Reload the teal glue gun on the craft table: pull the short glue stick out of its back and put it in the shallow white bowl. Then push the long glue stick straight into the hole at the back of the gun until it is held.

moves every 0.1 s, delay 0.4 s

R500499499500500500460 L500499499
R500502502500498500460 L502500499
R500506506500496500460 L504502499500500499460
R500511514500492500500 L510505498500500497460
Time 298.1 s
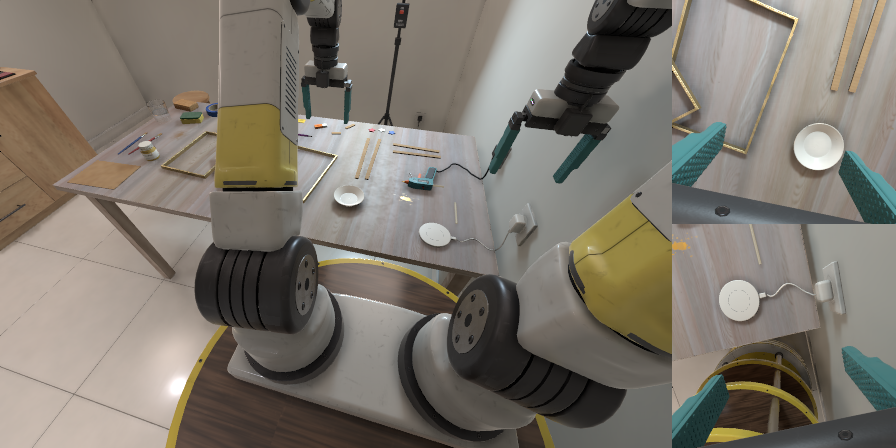C548 R598582359500600500597500475110e572479281 L495598448500600500597500475110e479507364

R500517522500486500500 L516509498499500496460
R500522527501483500460 L523512498499499495460
R500525529501482500476 L530515498499499494460
R500525530501482500500 L534517497498499492460
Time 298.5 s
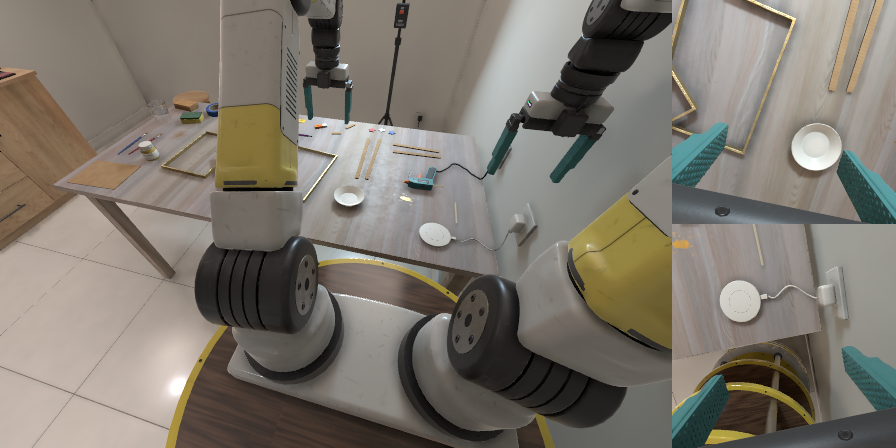C548 R598584361500600500598500479106e573479283 L497599448501600500597499475095e479507365

R501525530500482500500 L536519497498499491474
R501524530501481499500 L537519498499500492500
R500524530501481499500 L537519497498500492500
R500524530501482500500 L537518497498499491500
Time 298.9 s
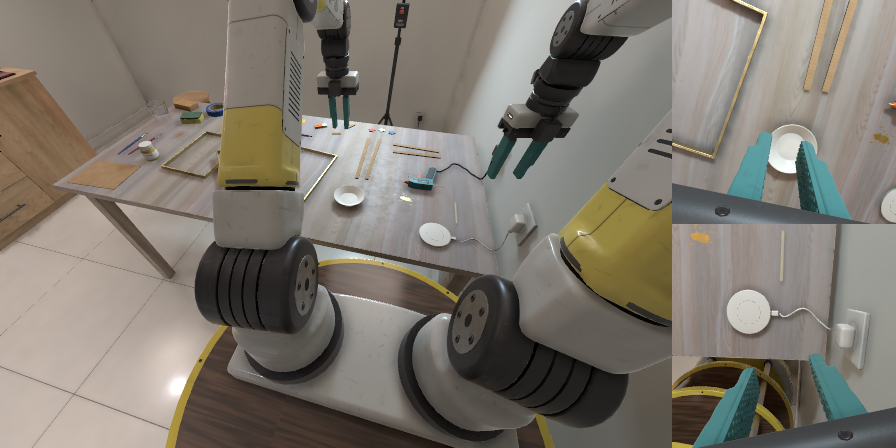C548 R598594373500600500600500505050e578483296 L508605448509600498597491476015e481509367

R500525530501482500500 L536518498499499491500
R500524530501481500500 L537519498499499491500
R501524531501481500500 L537519498498499491500
R501525531501482500500 L537518497498499492500
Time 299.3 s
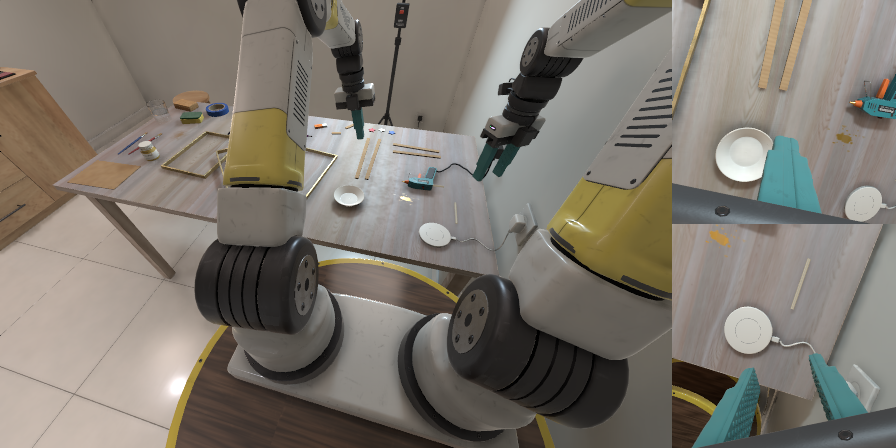C548 R598605387500600500595500533050e582489312 L524614447522598495595478477000e483515371

R500525530500482500500 L536518497498499492500
R500524530501482499500 L537518497499499491500
R500524530501482499500 L536519498499499491500
R500524530501481500500 L536518497498499491500
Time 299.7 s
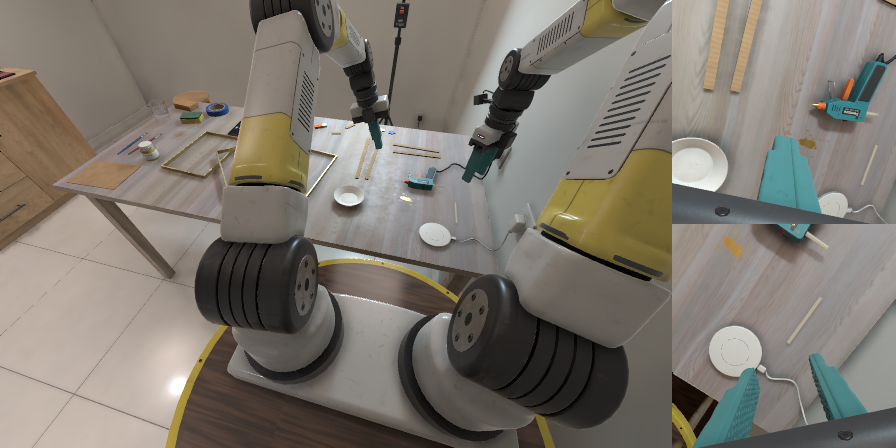C548 R599617401500600500581501558050e587499325 L541623446534594493592465479000e486522376

R500525530501481500500 L536518498498499491500
R501525530501482500500 L535518498499499492500
R500524530501482500500 L534517498499500492500
R500524529501482500500 L530514498499500493500
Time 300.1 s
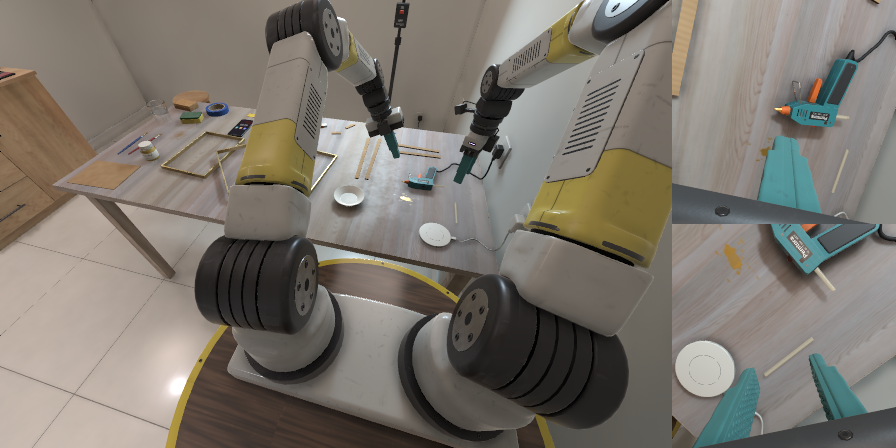C548 R599628414500600500562500578050e591511338 L557631446545589491587454482000e489530380

R500523529501483499500 L524511498499499494500
R500518523500486499500 L517508498499499495500
R499512515500490500500 L510505498
R500506507501495500500 L504501499
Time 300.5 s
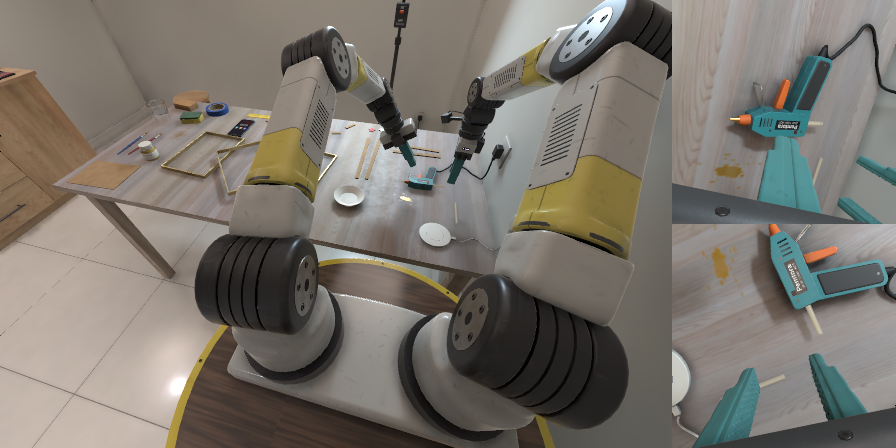C548 R599639428499600500538500593050e593526349 L572639445555582488581443484000e493541384

R500501502 L501500499500500499500
L500500499
hold
hold
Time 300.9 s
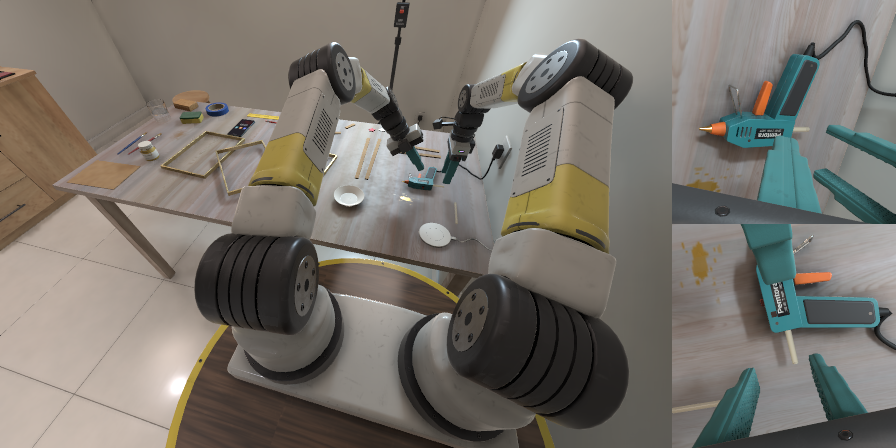C548 R599646437500600499520501598050e592540357 L579642445560579488578439485000e495548386

hold
L499498498
R499498498
L499498498
hold
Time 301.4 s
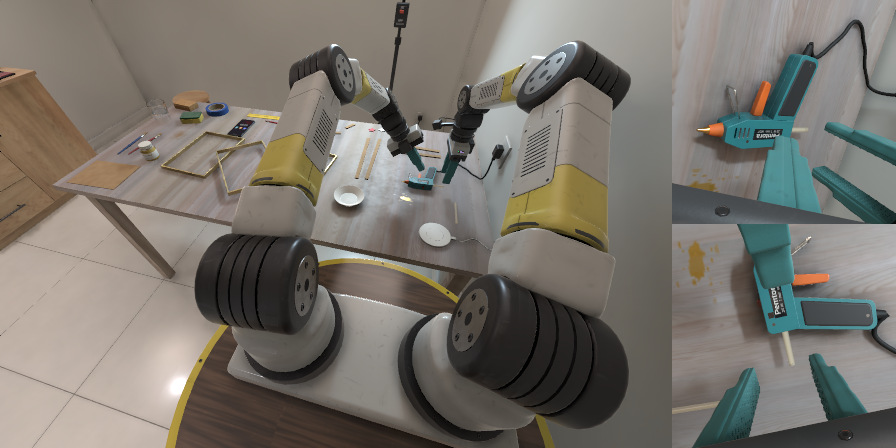C548 R599647437500600500519500598050e592541357 L579643445560579488577438485000e495548386

L499499499
hold
R500500499500500500470 L499500499
R500504500 L501504497
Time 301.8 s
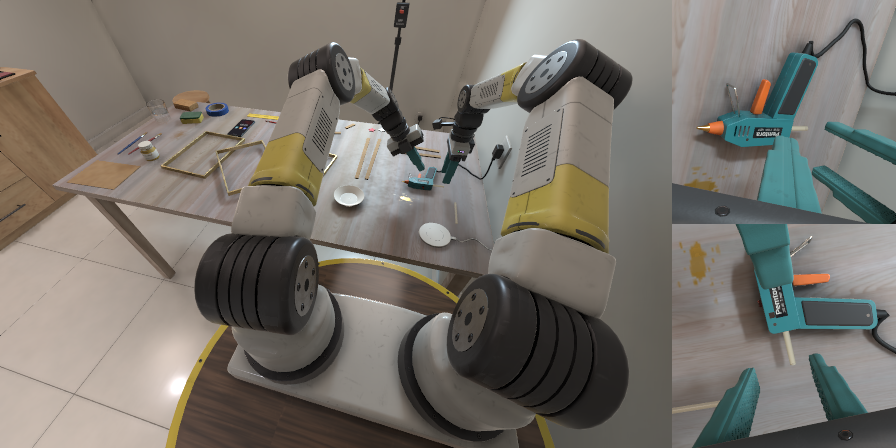C548 R599646437500600500519500598050e592540357 L579642444560579488577438485000e495548386

R500509501500499500500 L503510496501499500500
R499516503 L505517494
R499521504 L505520493500499500500
R500521502 L503518495
R500518500 L500512498
R500513500 L499504499
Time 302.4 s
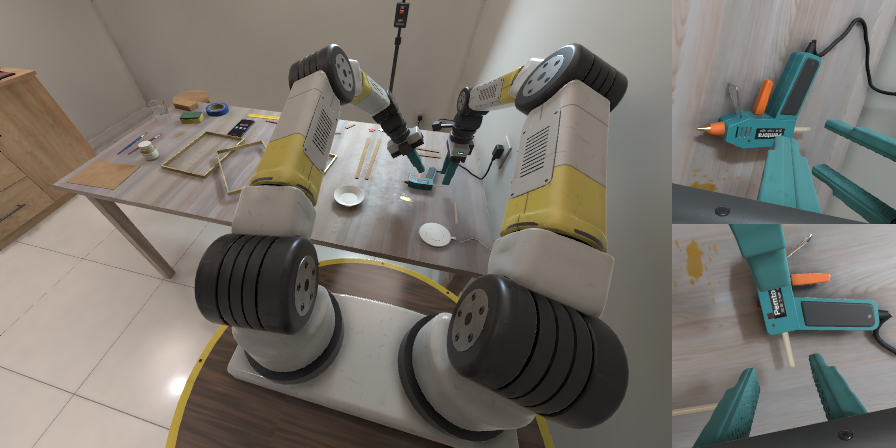C548 R599648437500600500519500598048e592542358 L580645444560579489577438485000e495549386

R499509499
hold
R499500499
R500499499500499500480
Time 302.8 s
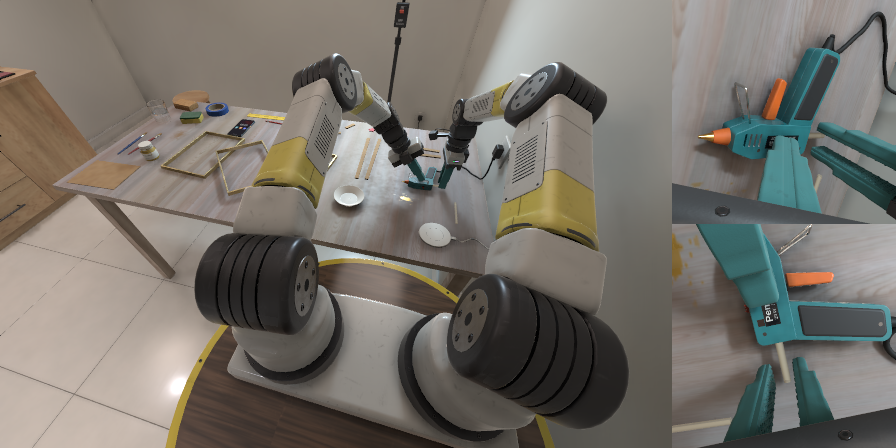C548 R599657439500600500518500598020e592549360 L581652442561579489578438486000e496553387

hold
hold
R499499499
hold
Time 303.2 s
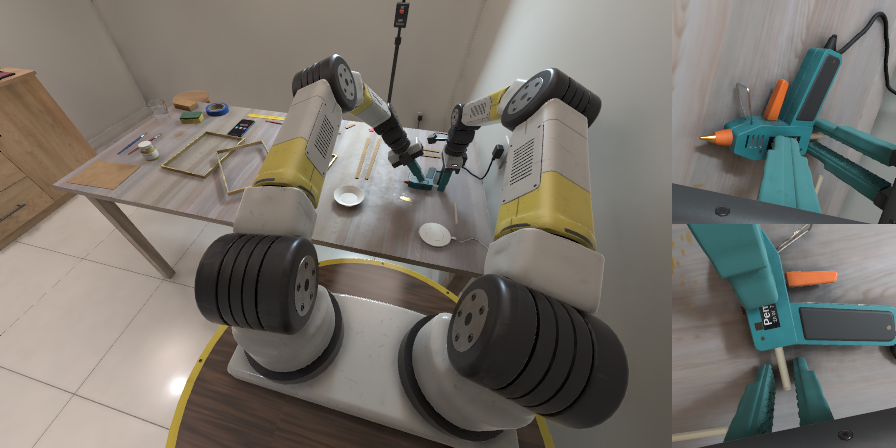C548 R599660439500600500518500598020e592551361 L581653442561579489578438486000e496553387

hold
hold
L499501499
L499505499
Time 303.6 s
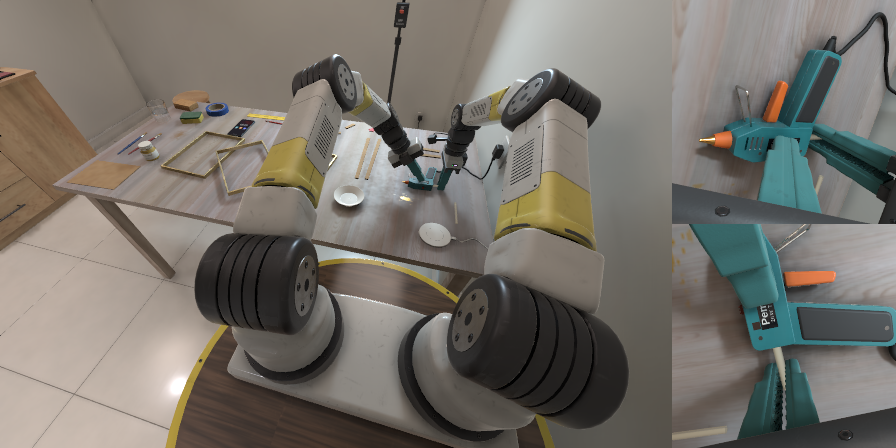C548 R599660439500600500518501598006e592551361 L581653442561579489578438486000e496553387

L498507499
L497509499
L497510499
L497511499
hold
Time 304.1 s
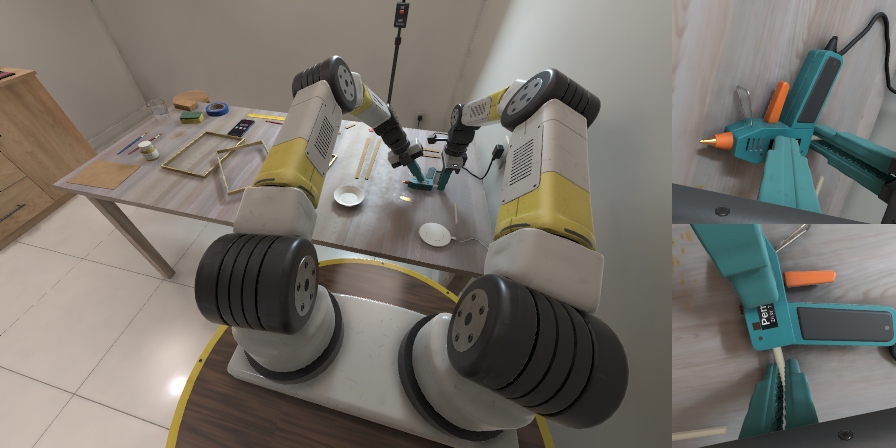C548 R599660439500600500518500598006e592551361 L581653442561579489577438486000e496553388

hold
R503499498
R507499497
R513499496
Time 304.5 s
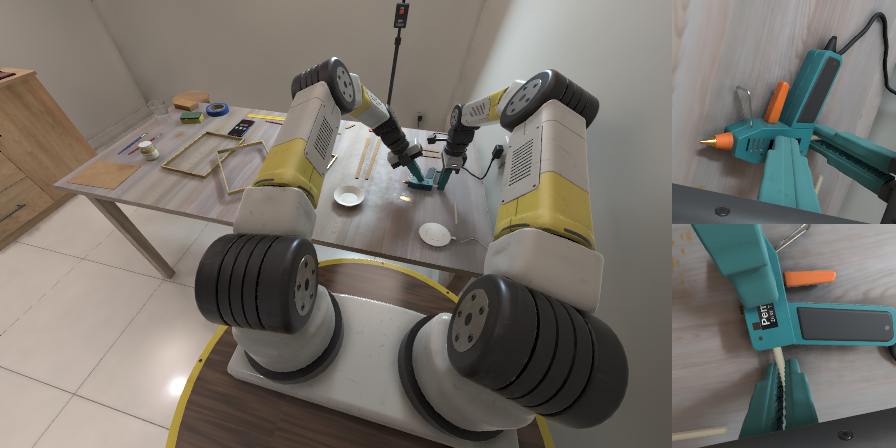C548 R599660439500600500518500598006e592551361 L581653443562578489577437486000e496554388

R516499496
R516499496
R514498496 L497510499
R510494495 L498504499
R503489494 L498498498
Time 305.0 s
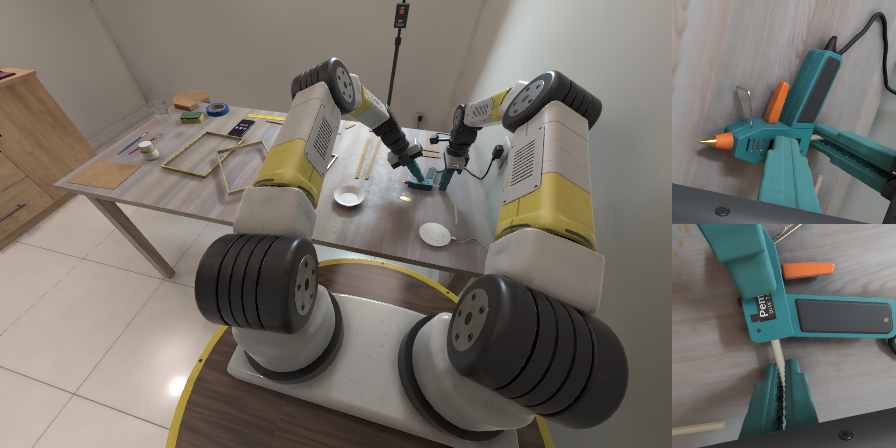C548 R602660439500600500518500598006e593552361 L581653443562578489576437486000e496554388

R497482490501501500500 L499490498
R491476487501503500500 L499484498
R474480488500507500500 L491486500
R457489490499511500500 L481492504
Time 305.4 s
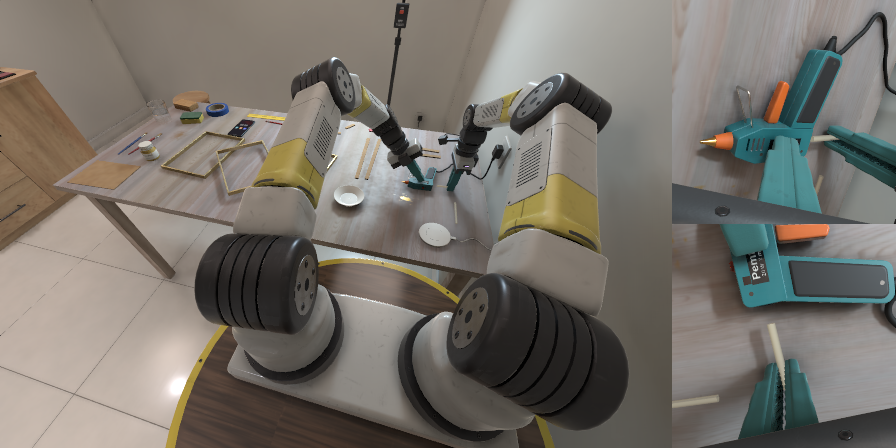C548 R608659437500600500518500598006e596551359 L581653443562578489577437486000e496554388

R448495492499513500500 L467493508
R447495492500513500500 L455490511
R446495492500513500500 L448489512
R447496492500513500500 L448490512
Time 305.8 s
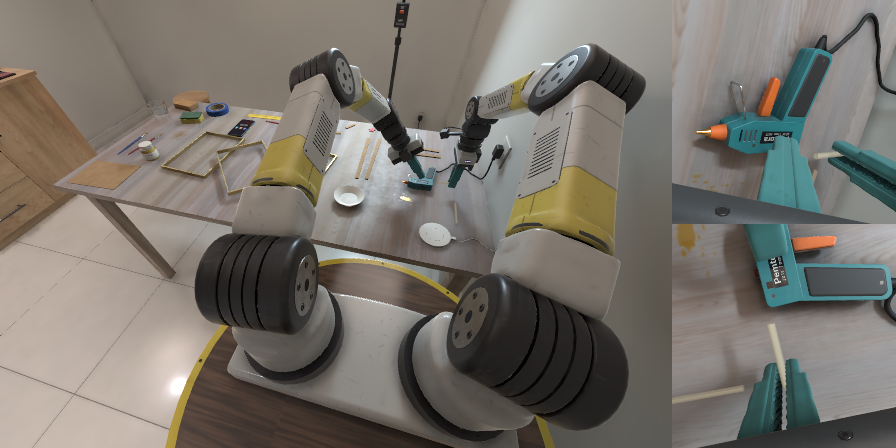C548 R603651433500600501523499597007e595540355 L580649442561579489578438486000e494550387

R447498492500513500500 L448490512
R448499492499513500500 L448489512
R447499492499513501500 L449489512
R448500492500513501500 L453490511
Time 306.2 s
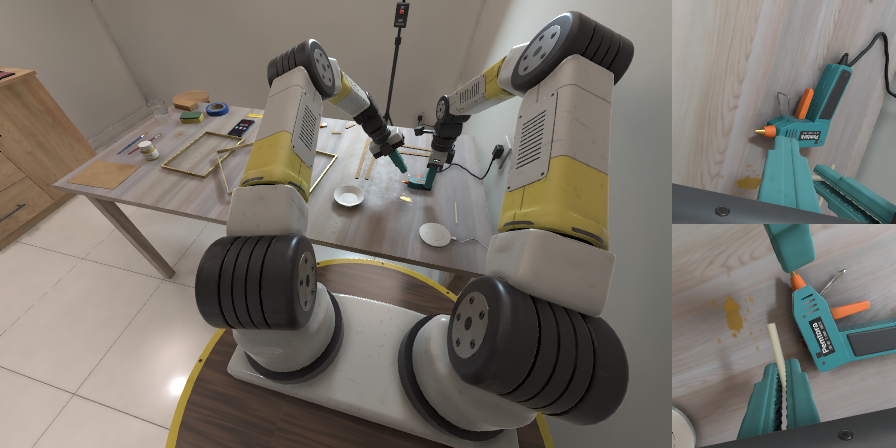C548 R580650430500600500542500591007e583531356 L562645447561579489578438486000e484546387

R448501492500513500500 L464492508
R448502492500513500500 L477495505
R448503492500513500500 L489498502
R449503492500513500500
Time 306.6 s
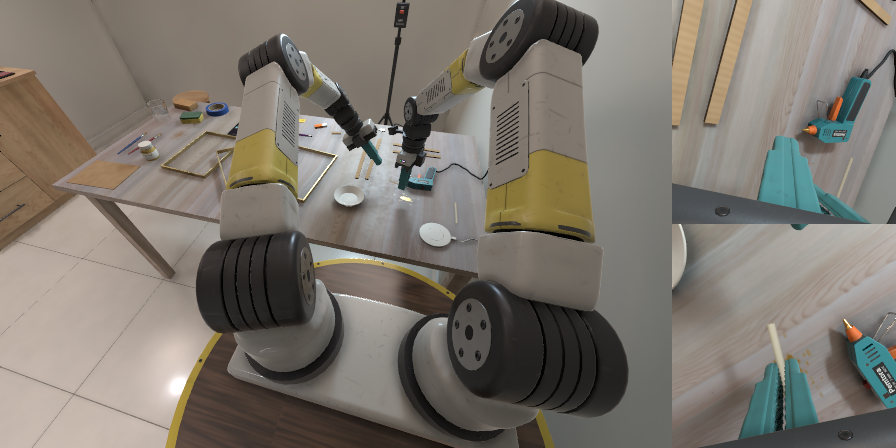C548 R557649427500600500559500581006e570527358 L539641453561579489577438486000e471545387

R455503493500512500500 L500499499
R461502494501510500500
R473501496501507500500
R484500496500504501500
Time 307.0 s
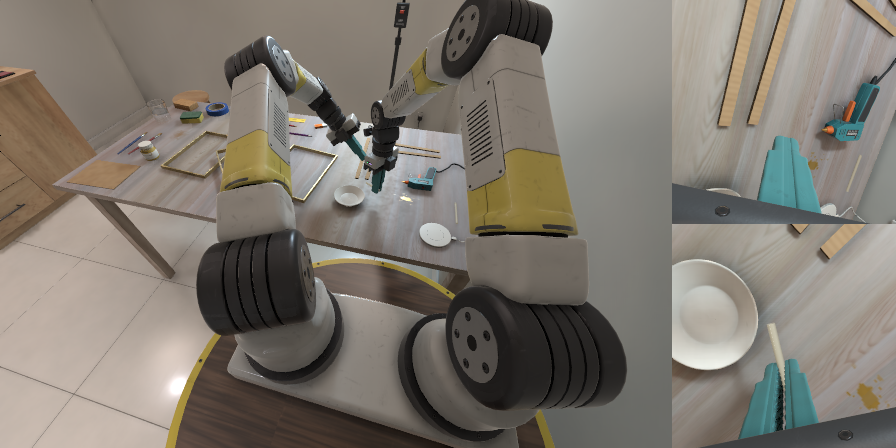C548 R534650424500600500574500567006e555525359 L528639456561579489577438486000e466545386

R494500498
hold
R500499498
hold
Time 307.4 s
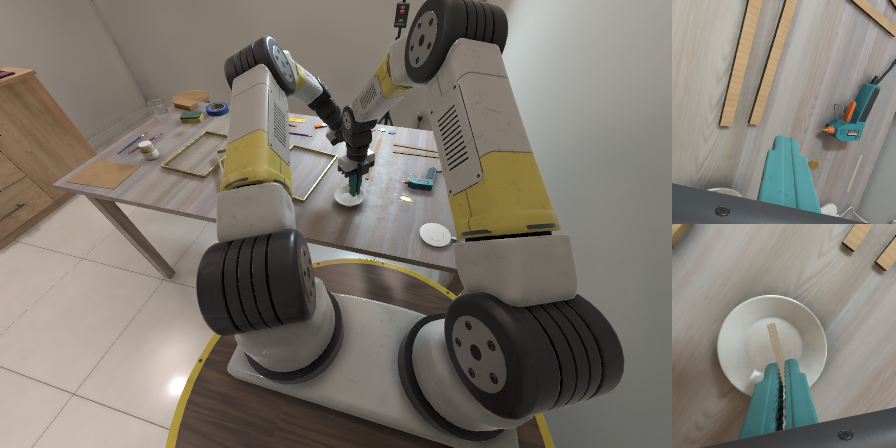C548 R517652422501600500584499555006e542526358 L528639456561579489577438486000e467545386

hold
hold
R502499499
L502499498
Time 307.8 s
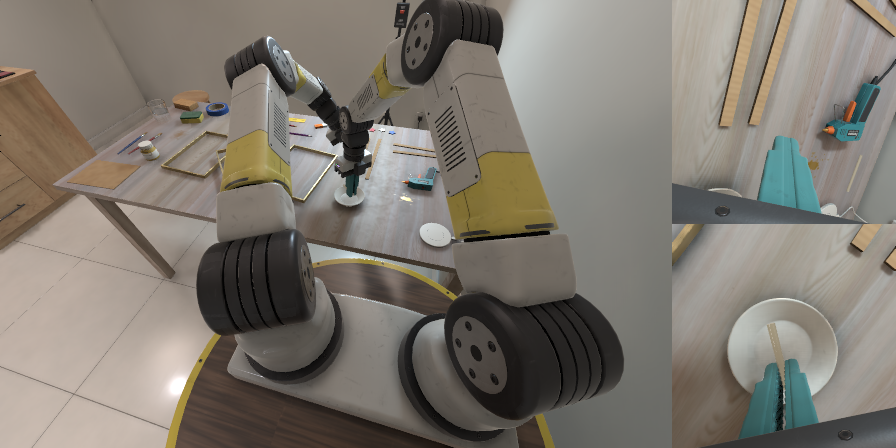C548 R515652421500600500584501554006e542526358 L528639456561579489578438486000e467545386

hold
R501500499
L501499499
hold
R501501499
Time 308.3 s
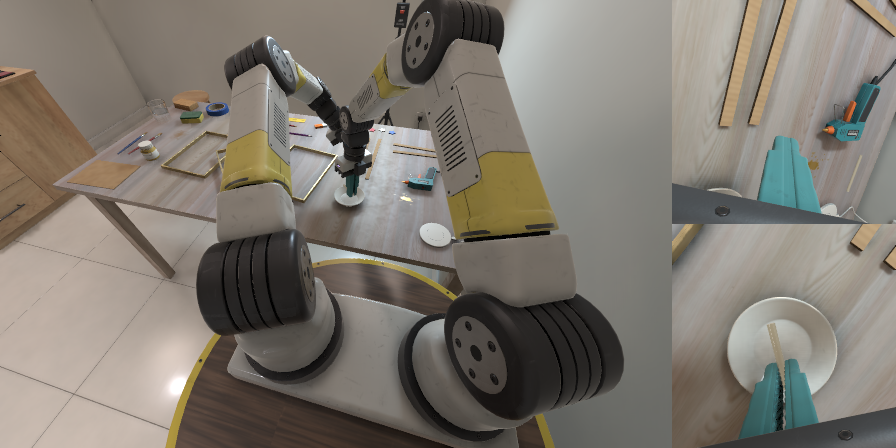C548 R516652421500600500584500554006e542526358 L528639456561579489578438486000e467545386

R500504499
R500508499
R501513499
R501513500
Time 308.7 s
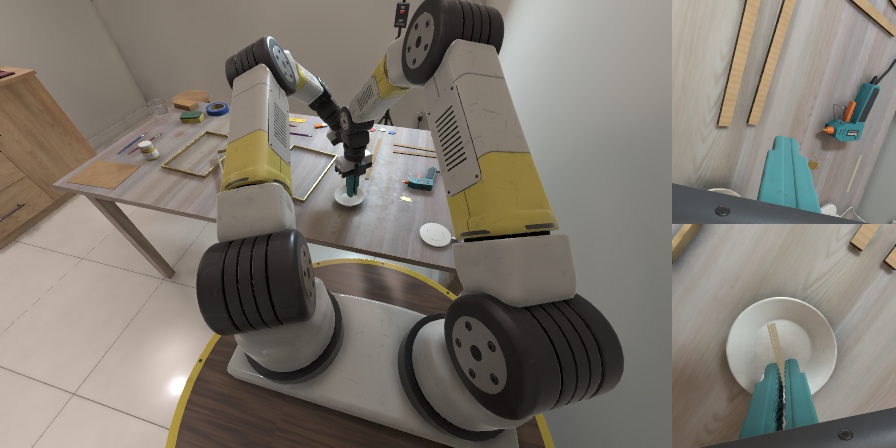C548 R516652421500600500584500554006e542526358 L528639456561579489577438486000e467545386

R501510500
R500506499
hold
hold
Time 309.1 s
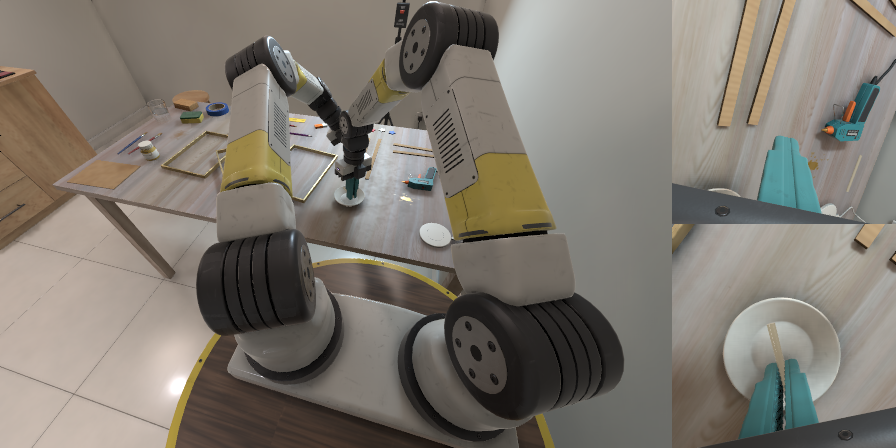C548 R516656421500600500584501554006e541529360 L528639456561579489577438486000e467545387

R501499499
hold
R501499499500500500510
hold
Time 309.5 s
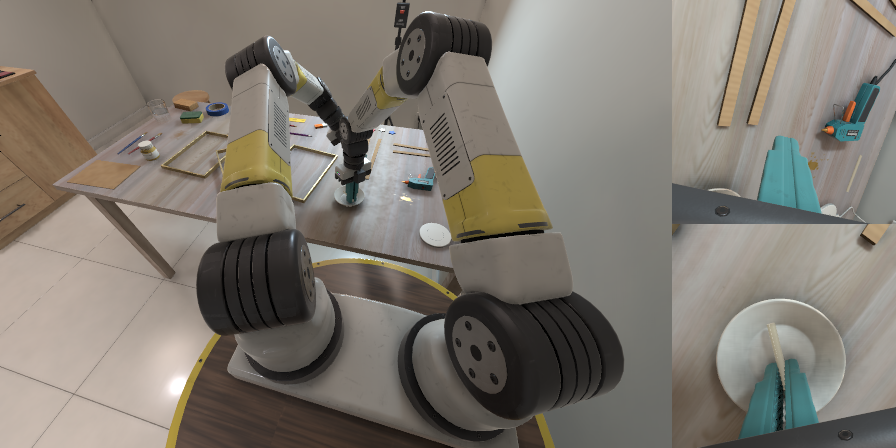C548 R516659421500600500584500554006e541531361 L528639456561579489577438486000e467545386

hold
hold
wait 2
R500496499
R500491499
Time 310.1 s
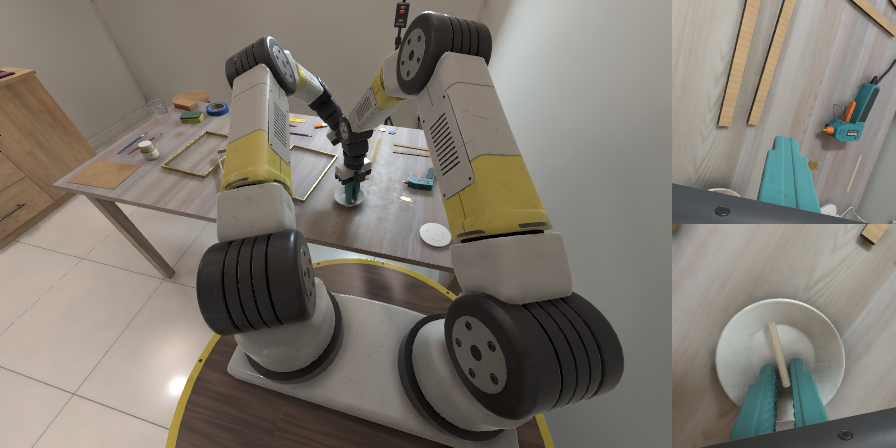C548 R516659421500600500584500554016e541531361 L528639456561579489577438486000e467545386

R502484499500501500524 L503499498
R506477498 L507499497
R517478496500504500500 L516500496
R534486493500509500500 L526501494
R547494491500512500500 L536502492
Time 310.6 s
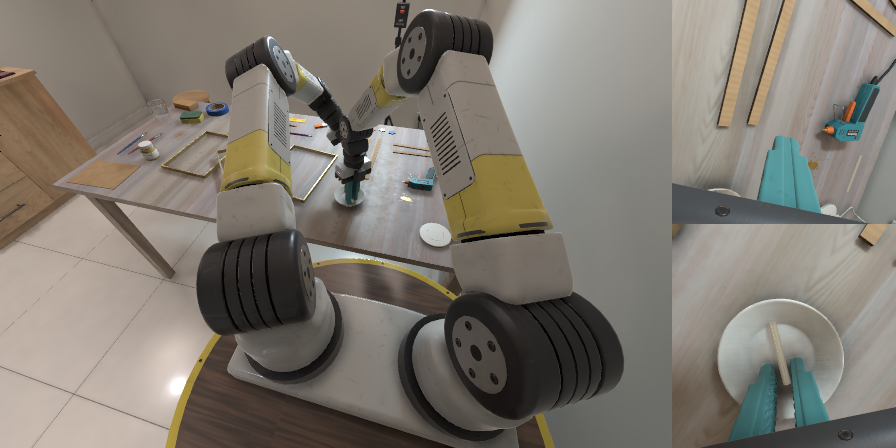C548 R516657421500600500584500554016e541529360 L529639456561579489577438486000e467545386

R550497489500513500500 L543502490
R551497490500514500500 L547503489
R551498490500514500500 L549503489
R551499490500513500500 L549503490
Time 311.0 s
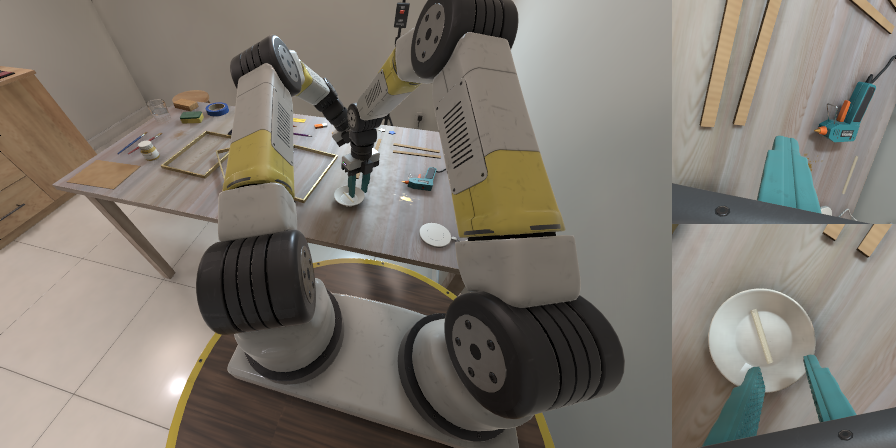C548 R524650420500600500588500548040e546523357 L535639455561579489577438486000e470545387

R551499490500513500500 L548502490
R551499489500513499500 L544502490
R551500490500513499500 L539502491
R550501490500514500500 L529501494
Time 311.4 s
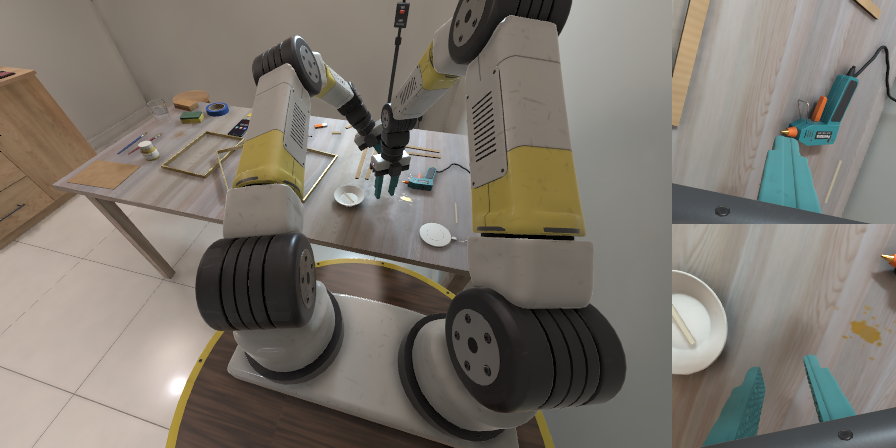C548 R545649416500600500596500529040e557518354 L555641451561579489578438486000e481546387

R550501490500514500500 L518501495
R550501490500513500500 L509500497
R550502490500513500500 L503499498
R547502491500512500500 L500499499
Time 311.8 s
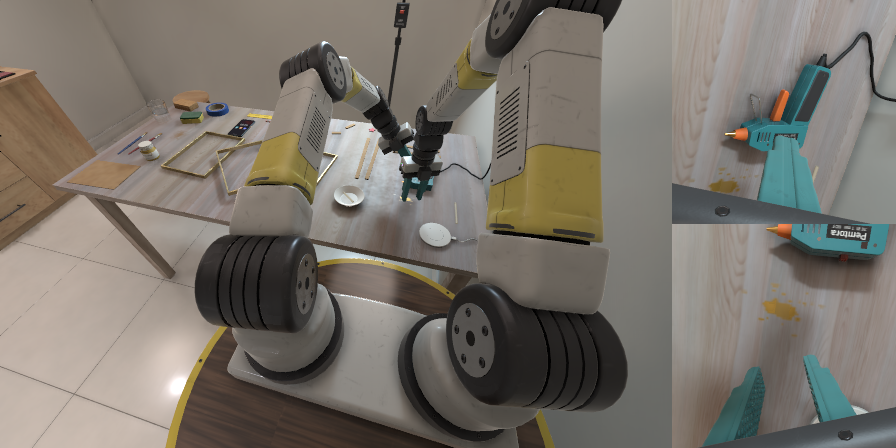C548 R570649412500600500600500506040e570516350 L576642447560579489578439486000e494549387

R540501492500511500500
R530501493500508500500
R520500495500505499500
R511500497500503499500
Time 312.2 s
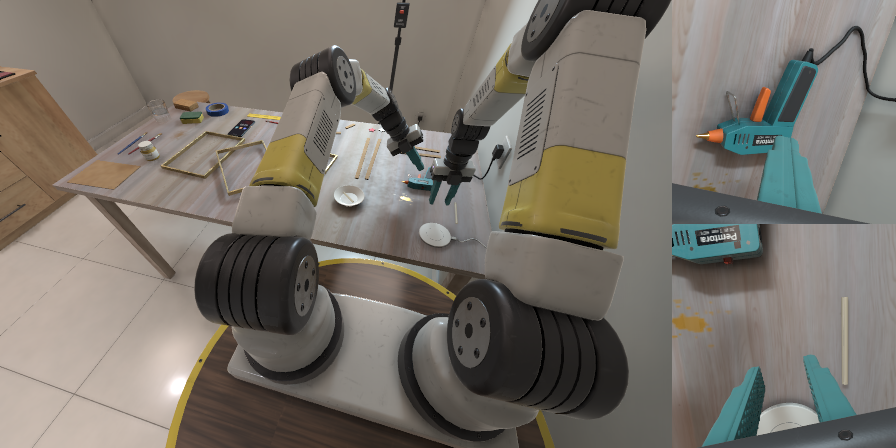C548 R590650408500600500599500488040e578517349 L579643446560579489578439486000e496549387

hold
hold
hold
hold
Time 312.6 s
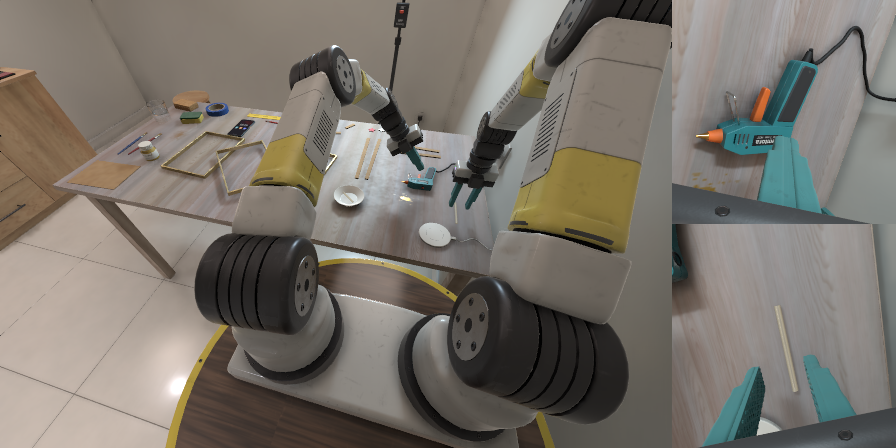C548 R604650405500600500597500476040e585518347 L579643446561579489578439486000e495549387

hold
R498499500 L498499499
hold
hold
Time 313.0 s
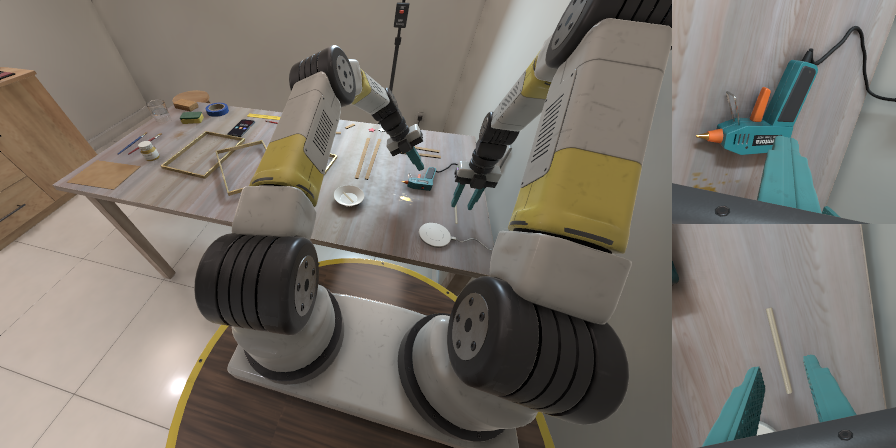C548 R605651405500600500597500475040e585518347 L579643446561579489578438486000e495549387

hold
R499504501500500500479 L501503496
R500510502 L503508494
R500517503 L505515491
R500521504 L505519489
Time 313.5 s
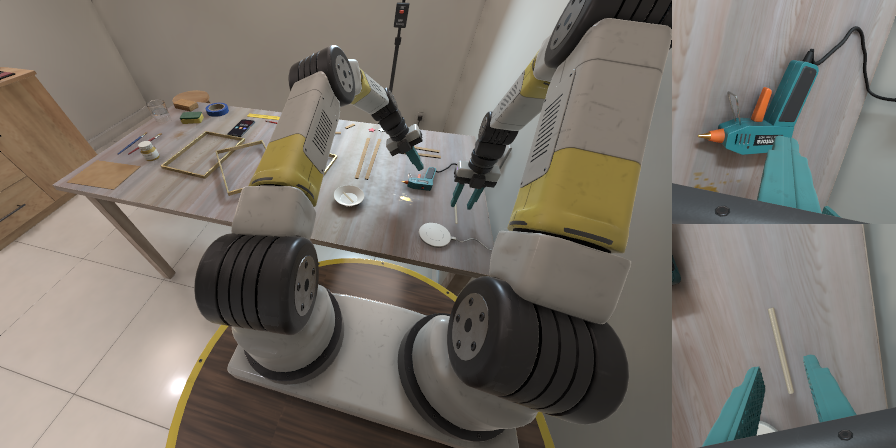C548 R604651405500600500597500475040e585518347 L579643446561579489578438486000e495549387

R500519502 L503517492
R499513499 L501512496
R499506499 L499508499
L498507499
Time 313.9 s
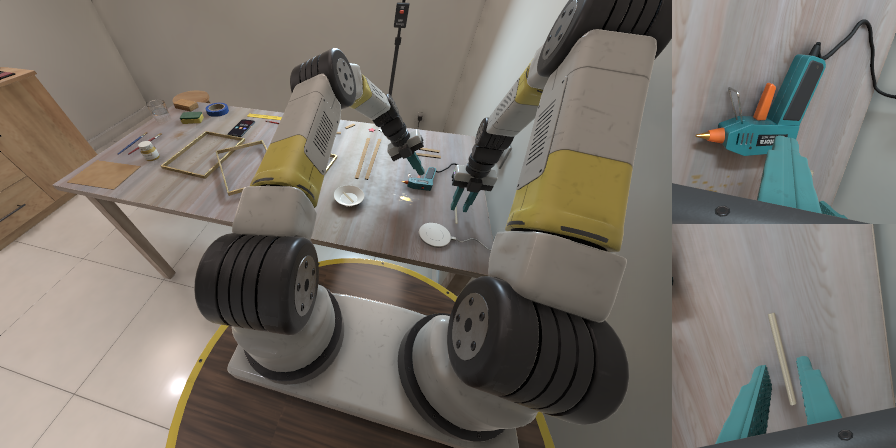C548 R604656407500600500597500475019e586522350 L581648444560579489578439486000e496550387

L497507499
L497510499
R500499500
hold
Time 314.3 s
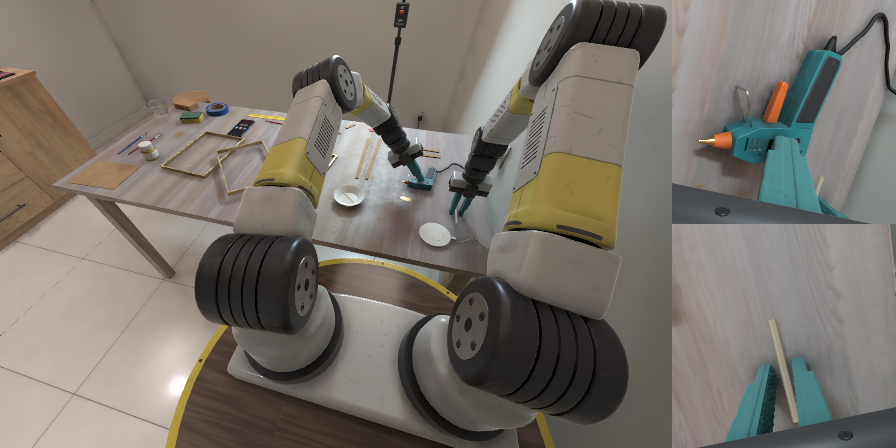C548 R604662407500600500597500475019e586526352 L581653442561579489577438486000e496553388

hold
hold
R500499499500500500481
hold
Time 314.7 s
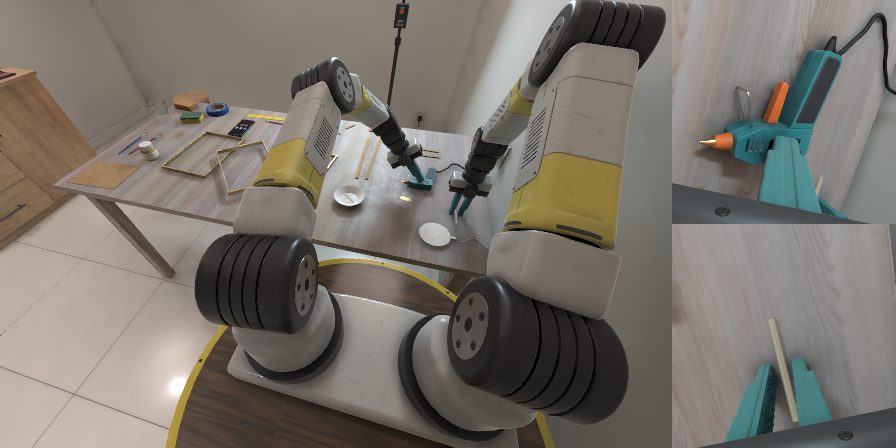C548 R604661408500600500597500475019e586526353 L581653443562578489577437486000e496554388

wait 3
R499500500
hold
hold
R500497499500498500500
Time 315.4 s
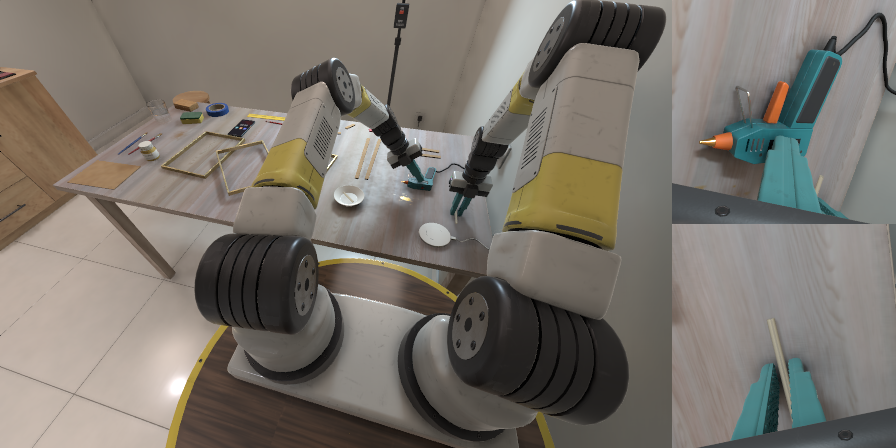C548 R605661408500600500597500475007e587526353 L581653443562578489577437486000e496554389

R500491499500494500500
R500487501501489500500
R500485503500485500500
R500488507500483500500
R501493511500482500500
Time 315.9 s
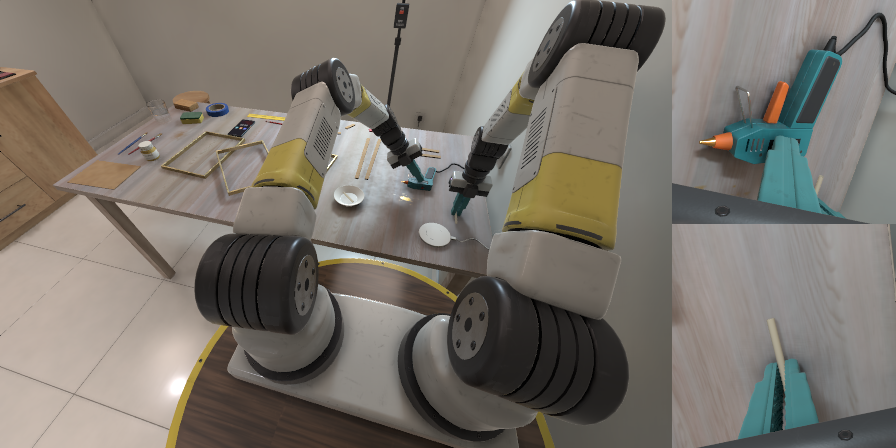C548 R605661408500600500597500476006e587526353 L581653443562578489577437486000e496554388

R501498514500482500500
R502500516500482500500
R501500516500482500500
R501500515501482500500
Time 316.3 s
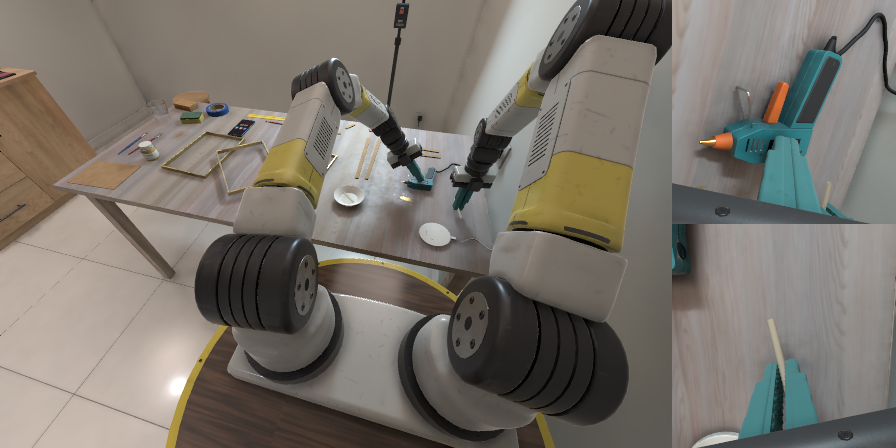C548 R605655409500600500600500497006e588524350 L581653443562578489576437486000e496554389

R502500516501482500500
R501500516500483500500
R501500516500483499500
R501500515501482499500
